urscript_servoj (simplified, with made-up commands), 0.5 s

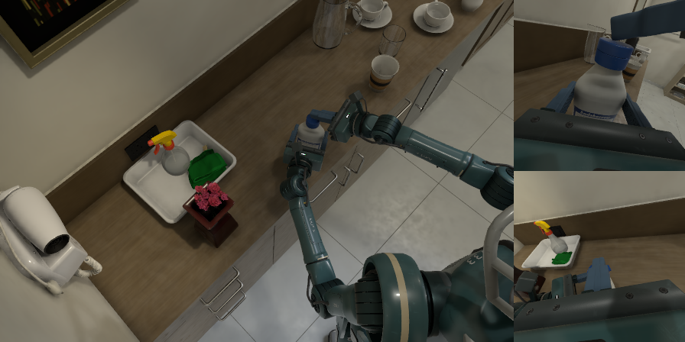R joints 68 -18 -74 44 -124 23 3, 585 299 229, 48 78 -39, 85 -52 1, 0. L joints 6 8 17 94 -118 40 -55, 583 302 133, 94 -29 -18, -29 -96 1, 79. Torso joints 406. Camera -65 437 1234, 43 2 -90, 0 -100 -2
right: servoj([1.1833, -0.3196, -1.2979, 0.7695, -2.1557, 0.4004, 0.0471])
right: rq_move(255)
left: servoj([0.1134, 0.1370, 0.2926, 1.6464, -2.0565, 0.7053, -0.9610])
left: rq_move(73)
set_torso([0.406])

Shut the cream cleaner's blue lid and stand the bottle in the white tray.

right: servoj([1.1581, -0.3448, -1.3207, 0.6906, -2.0912, 0.3778, -0.0289])
left: servoj([0.1177, 0.1397, 0.2916, 1.6430, -2.0575, 0.7085, -0.9594])
left: rq_move(87)
set_torso([0.404])
